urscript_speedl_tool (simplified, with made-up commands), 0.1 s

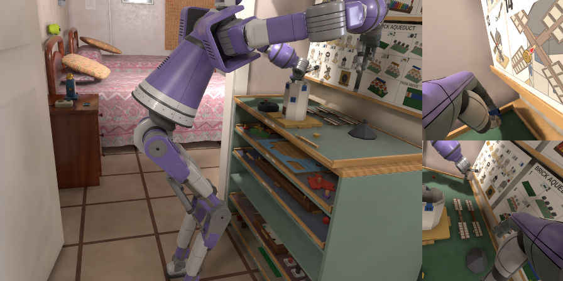R 535 151 1222, 0 100 0, 47 0 88, 96, tips 15 -10 124, 23 105 125, 7 105 126, -10 40 66. L 516 365 1891, 31 90 31, 17 26 -95, 2, tips 15 -35 124, 16 -61 126, 6 -44 68, -10 -40 60. Base. Camera 1235, 2 35 94, 100 -5 0

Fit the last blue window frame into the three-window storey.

right: speedl(in_tool([0.000, 0.000, 0.000, 0.00, 0.00, 0.00]), a=5)
right: rq_move(0)
right: set_thumb([0.000, 0.000, 0.000])
right: set_index([0.000, 0.000, 0.000])
right: set_middle([0.000, 0.000, 0.000])
right: set_ring([0.000, 0.000, 0.000])
left: speedl(in_tool([0.008, 0.135, -0.126, -0.09, 0.01, -0.06]), a=5)
left: rq_move(255)
left: set_thumb([0.000, 0.000, 0.000])
left: set_index([-0.001, 0.013, -0.008])
left: set_middle([0.000, 0.000, 0.000])
left: set_ring([0.000, -0.005, -0.009])
set_base([0.000, 0.000, 0.00])
